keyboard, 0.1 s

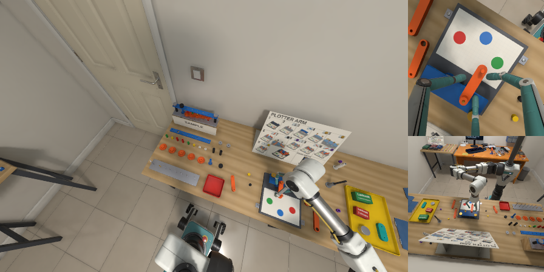R 419 812 119, 6 99 -8, -94 8 32, 52, tips 0 -31 200, 29 15 199, -29 15 199. Base. Camera 1679, -1 87 50, 100 1 0

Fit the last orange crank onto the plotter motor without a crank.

> r3 z5 thumb 0 -1 0 index 0 1 1 middle -1 1 0
